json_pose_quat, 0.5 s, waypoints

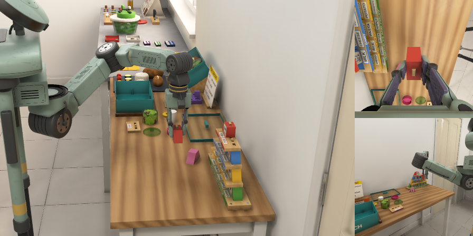R 653 -79 187, -1 0 -100, -99 12 1, 31. Base. Camera 218 -1609 926, 25 88 -40, 96 -26 3
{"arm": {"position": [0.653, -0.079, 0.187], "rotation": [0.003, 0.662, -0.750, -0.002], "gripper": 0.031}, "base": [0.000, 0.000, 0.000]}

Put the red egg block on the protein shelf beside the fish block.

{"arm": {"position": [0.796, -0.171, 0.268], "rotation": [0.000, 0.657, -0.754, 0.001], "gripper": 0.000}}
